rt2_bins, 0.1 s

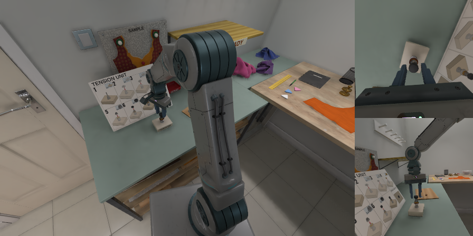R 527 125 97, 0 0 -100, 74 67 0, 35. Base. Camera 1 135 640, 65 -12 -75, -19 -98 0

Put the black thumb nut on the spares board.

0 128 128 128 128 128 94 207 128 128 128
